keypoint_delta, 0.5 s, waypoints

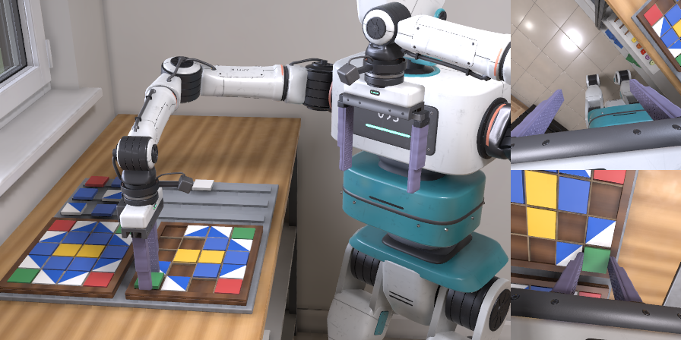R -222 742 1155, 0 100 0, -12 0 -99, 47. L 202 504 1094, 0 100 0, -73 0 68, 128. Base. Camera 787, -1 41 91, 100 2 0

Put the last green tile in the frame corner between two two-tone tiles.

R501503500500500512497500488 L500500500
